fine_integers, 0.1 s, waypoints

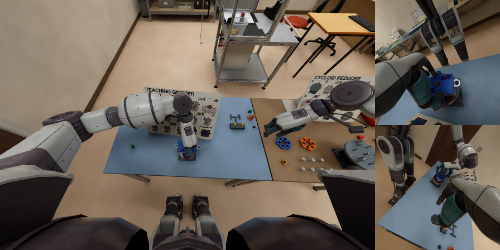R 346 -393 230, -1 0 -100, 0 100 0, 21, tips 22 29 154, 22 86 155, 9 54 93. L 335 -1 107, 0 -1 -100, 94 35 0, 36, tips 24 -20 141, 23 -98 143, 9 -56 79. Base. Head 0 60. Camera 99 -1 748, 50 0 -87, 0 -100 0
34595,-39291,23035,32,-31294,-8,2099,2160,2892,15351,2243,8646,15477,882,5417,9295,33527,-70,10684,17906,25756,-142,3618,2383,-2004,14074,2294,-9763,14267,879,-5559,7879,0,0,0,-6,10511

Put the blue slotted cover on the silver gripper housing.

36215,-33444,25903,104,-31273,34,2016,2181,2902,15352,2268,8701,15545,829,5414,9286,33510,-80,11187,17833,25887,-251,3692,2291,-1889,14360,2188,-9923,14556,882,-5481,7911,-22,32,-10,-68,10478
